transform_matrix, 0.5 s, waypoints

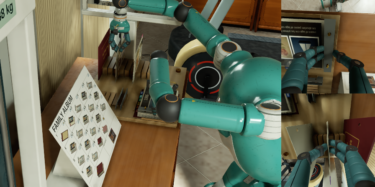R 509 -496 163, 0 -1 -100, 96 -29 0, 0, tips 0 -8 144, 12 7 146, -12 7 146. L 387 -141 63, -1 -3 -100, 29 95 -4, 20, tips 0 20 146, 12 -18 146, -12 -17 146. Base. Camera 691 1389 1104, -13 -84 -53, -99 12 5
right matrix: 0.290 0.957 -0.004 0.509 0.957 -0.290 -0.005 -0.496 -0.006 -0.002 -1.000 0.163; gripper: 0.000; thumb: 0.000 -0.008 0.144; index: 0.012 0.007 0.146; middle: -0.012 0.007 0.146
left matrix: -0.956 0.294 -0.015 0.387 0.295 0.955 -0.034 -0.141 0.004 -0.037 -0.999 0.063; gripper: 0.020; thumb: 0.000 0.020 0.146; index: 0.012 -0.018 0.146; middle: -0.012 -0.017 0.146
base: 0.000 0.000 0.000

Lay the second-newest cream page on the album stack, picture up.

right matrix: 0.291 0.957 -0.005 0.510 0.957 -0.291 -0.004 -0.490 -0.005 -0.003 -1.000 0.209; thumb: 0.000 0.013 0.133; index: 0.012 -0.008 0.138; middle: -0.012 -0.010 0.138
left matrix: -0.956 0.295 -0.015 0.388 0.295 0.955 -0.034 -0.142 0.004 -0.037 -0.999 0.062; gripper: 0.021; thumb: 0.000 0.021 0.146; index: 0.012 -0.019 0.146; middle: -0.012 -0.019 0.146
